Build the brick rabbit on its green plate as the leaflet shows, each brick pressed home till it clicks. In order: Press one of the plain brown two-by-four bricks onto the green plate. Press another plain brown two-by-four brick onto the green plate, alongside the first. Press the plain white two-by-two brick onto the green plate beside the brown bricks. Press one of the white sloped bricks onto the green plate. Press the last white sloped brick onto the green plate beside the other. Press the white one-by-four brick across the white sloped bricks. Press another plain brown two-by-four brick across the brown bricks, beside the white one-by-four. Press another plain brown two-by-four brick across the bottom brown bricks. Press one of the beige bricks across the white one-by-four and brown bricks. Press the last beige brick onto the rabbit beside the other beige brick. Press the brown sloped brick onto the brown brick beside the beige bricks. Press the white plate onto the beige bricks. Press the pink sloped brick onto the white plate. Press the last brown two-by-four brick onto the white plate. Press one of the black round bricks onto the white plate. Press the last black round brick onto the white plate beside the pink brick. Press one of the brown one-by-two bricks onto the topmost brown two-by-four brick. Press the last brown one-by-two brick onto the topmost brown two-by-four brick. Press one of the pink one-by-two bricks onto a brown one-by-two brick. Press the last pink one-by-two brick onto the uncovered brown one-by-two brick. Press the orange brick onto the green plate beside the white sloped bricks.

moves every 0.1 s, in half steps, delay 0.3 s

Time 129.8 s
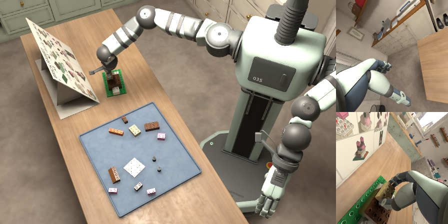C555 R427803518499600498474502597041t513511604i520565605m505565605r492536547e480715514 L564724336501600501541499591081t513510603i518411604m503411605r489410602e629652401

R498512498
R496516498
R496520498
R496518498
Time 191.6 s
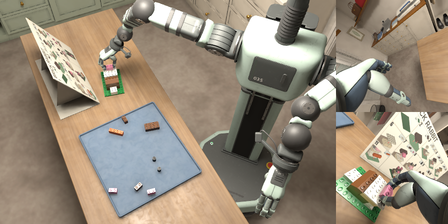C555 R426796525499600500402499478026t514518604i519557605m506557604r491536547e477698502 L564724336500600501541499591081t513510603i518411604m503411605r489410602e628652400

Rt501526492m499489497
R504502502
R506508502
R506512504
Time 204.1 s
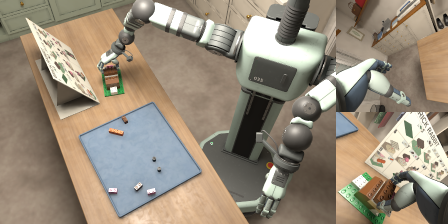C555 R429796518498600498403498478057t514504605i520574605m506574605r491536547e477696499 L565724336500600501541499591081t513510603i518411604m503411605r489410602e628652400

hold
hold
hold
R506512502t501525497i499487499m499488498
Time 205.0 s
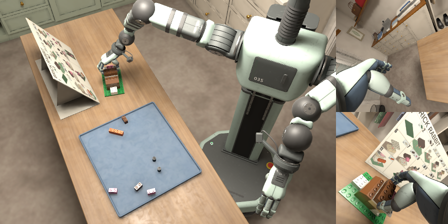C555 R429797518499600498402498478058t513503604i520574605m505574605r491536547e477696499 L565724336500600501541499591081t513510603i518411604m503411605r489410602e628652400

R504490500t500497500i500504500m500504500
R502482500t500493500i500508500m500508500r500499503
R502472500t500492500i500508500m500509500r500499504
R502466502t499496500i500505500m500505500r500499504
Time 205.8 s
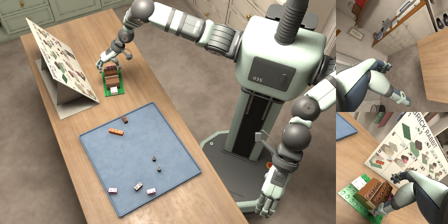C555 R429792518499600498402499478078t513493604i520584605m506584605r491535551e477693497 L564724336500600501541499591081t513510603i518411604m503411605r489410602e629652400

hold
hold
R504498502m500499500
Rt500499500i498502500m499487498
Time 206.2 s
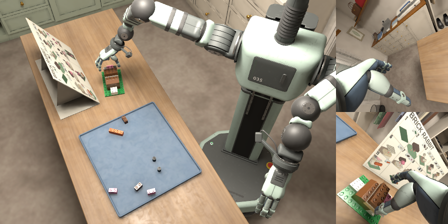C555 R429790518499600498402499478076t513495604i520584605m506584605r491534555e478691496 L564724336500600501541499591081t513510603i518411604m503411605r489410602e629652400

Rt500497499i495504499m498464486
Rt500495499i494505499m499458470
Ri494503499m501467461
Ri497502499
hold
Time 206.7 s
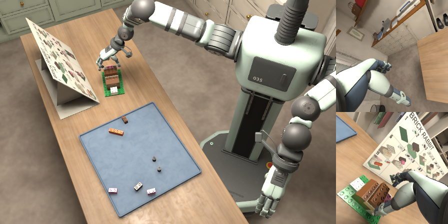C555 R429790518499600498402499478067t512493604i517586605m504560598r491534555e478691496 L564724336500600501541499591081t513510603i518411604m503411605r489410602e629652400

Rm500499495
hold
R506498492t500503501i500497501
R514500480t500506501i500494499
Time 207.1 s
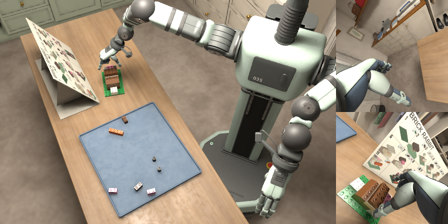C555 R429790518499600498402499478059t512490603i513587605m505537564r491534555e478691496 L564724336500600501541499591081t513510603i518411604m503411605r489410602e629652400

R524502458500504500500t500509499i500491494
R535504432500510500500t500510494i500490489
R547506407500514500500t500511489i500491487
R557508391500518500500t500511488i500491491e513456446
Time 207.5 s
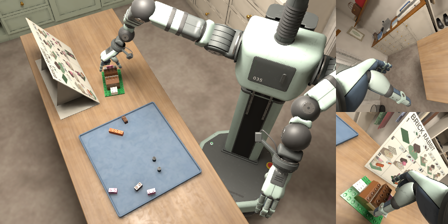C555 R430790515499600498402499478052t513494604i513581606m505536562r491534555e478690495 L564724337500600501541499591081t513510603i518411604m503411605r489410602e629652400

R563508383500522500500t500511491i500490496e517460442
R563508381500522500500t501511495i501490499e517468434
R563510383502522498500t501510498i501489500e515480422
R561510383502522498500t501509500i501495500e517492406
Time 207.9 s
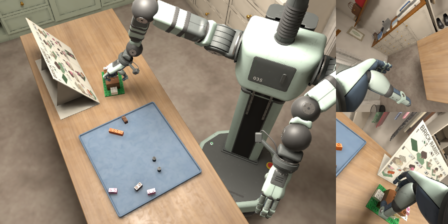C555 R440792495499600498401499490032t513508594i513568592m505536562r491534555e480683485 L564724336500600501541499591081t513510603i518411604m503411605r489410602e629652400

R559508383502522500500i501497500e523506384
R559508383502522500500t500501499i501496498m500500499r500500499e535518366
R561508381500522500500t499494500i500498500m500501500r501500500e551524359
R561510379500524500500t500497499m500500501e565526367
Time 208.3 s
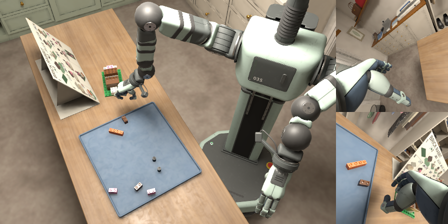C555 R453795470499600498400500506015t514519591i514558592m505536562r491534555e483678469 L564724337501600501541499591081t513510603i518411604m503411605r489410602e629652401

R561510379500524500500t500502500m500500501
R559510381500524500500
R559510381500524500500t501505500
R559512381500524500500t501504499i501495498m500500499
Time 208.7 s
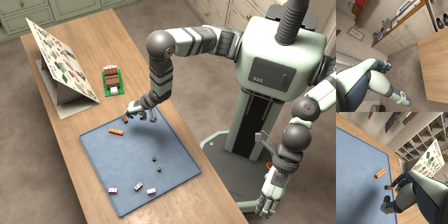C555 R466797445500600499402500521017t513517591i514556592m505537562r492534555e493682442 L564724336500600501541499591081t513510603i518411604m503411605r489410602e629652401

R559514383500522500500t501510496i502489495m500500497r499500498
R555518387500520500500t500499500i500499500m500500499r499500500
R549520401500518500500t500499501i499504502m500500501
R541522422500514500500r500500501
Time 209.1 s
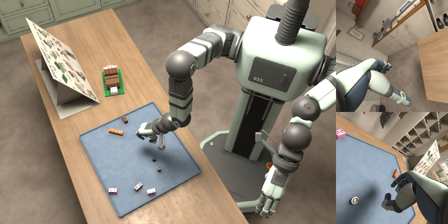C555 R479800421500600500407500538010t514523590i515554591m505537562r492534555e508686425 L564724336500600501541499591081t513510603i518411604m503411605r489410602e629652401

R529524448500510500500
R516526472i500501500
R504520490500502500500
hold
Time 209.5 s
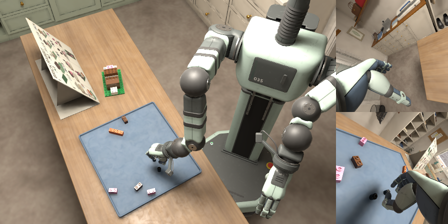C555 R489804401500600500412500548009t514524590i514555592m505536562r491534555e519695416 L565724336500600501541499591081t513510603i518411604m503411605r489410602e629652401

hold
hold
hold
hold
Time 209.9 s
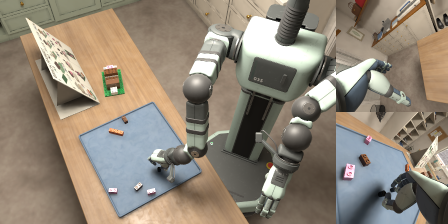C555 R490808399500600500413500550010t514523591i515556592m505537562r491534555e521700414 L565724336500600501541499591081t513510603i518411604m503411605r489410602e629652401

hold
R500500504
hold
hold
R500498502
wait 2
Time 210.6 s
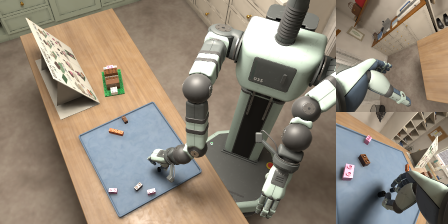C555 R490808399500600500413500550010t514523591i515556592m505537562r491534555e521700414 L565724336500600501541499591081t513510603i518411604m503411605r489410602e629652401

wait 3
R502506502
R504514502
R504524502
R504530502
R504526502
R502516502
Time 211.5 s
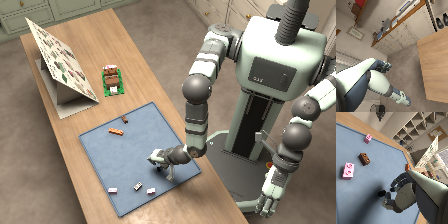C555 R490809399500600500413500550010t514523591i515556592m505537562r491534555e521701413 L565724336500600501541499591081t513510603i518411604m503411605r489410602e629652401

hold
hold
R502500502
hold
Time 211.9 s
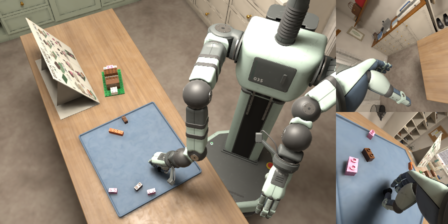C555 R490815399500600500413500550010t514523591i515556592m505537562r491534555e521706413 L565724336500600501541499591081t513510603i518411604m503411605r489410602e629652401

Rt500502500i500498500
Rt500505500i500495500
hold
Ri501495500
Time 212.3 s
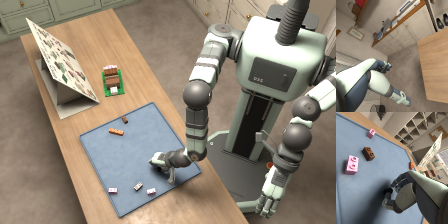C555 R490815399500600500413500550010t514523591i515556592m505537562r491534555e521706412 L565724336500600501541499591081t513510603i518411604m503411605r489410602e629652401

hold
R500498502t500499499i500498498
Rt500501498i500496497m500500498r500500498
Rm500500497
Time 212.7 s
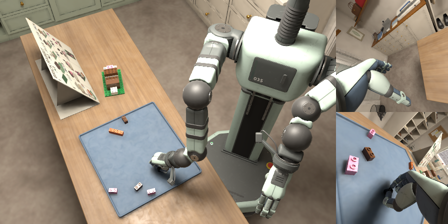C555 R490815399500600500413500550004t515527591i515552592m505537562r491534555e521706412 L565724336500600501541499591081t513510603i518411604m503411605r489410602e629652401

Rt501504498i501495499r500500497
Rt500503499i500498500m500500497
Rt501503499m500500497r500500498
Rr500500498
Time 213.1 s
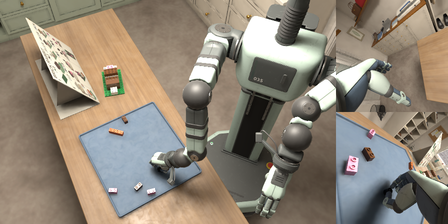C555 R490815399500600500413500550004t514526590i515550591m505537560r491534554e521706412 L565724336500600501541499591081t513510603i518411604m503411605r489410602e629652401

Rm500500498r500501498
R502496502
R502482502
R500466506
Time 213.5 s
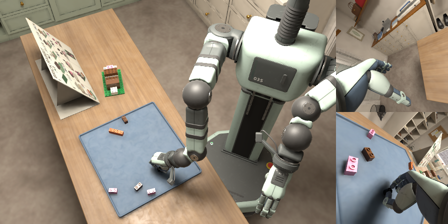C555 R490815399500600500413500550004t514526590i515550591m505537557r491534551e521706413 L565724336500600501541499591081t513510603i518411604m503411605r489410602e629652401

R488448528
R473440556
R455446588500502500500
R445458611
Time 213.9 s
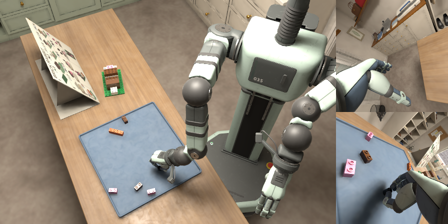C555 R490810400500600500413500550004t515527590i515550592m505537556r491535550e521703413 L565724336500600501541499591081t513510603i518411604m503411605r489410602e629652401

R439470621500502500500i500497499
R439476623500502500500t500504499i501496499
R439480623500502500500t500503499i500497499m500501499r500500499
R441480621500502500500
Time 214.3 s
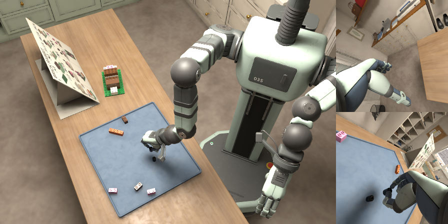C555 R480800418500600500414500550004t515527590i515550592m505537556r491535550e512690421 L565724336500600501541499591081t513510603i518411604m503411605r489410602e629652401

R441482621500504500500
R441482623
R439482623
R439482621502502500500
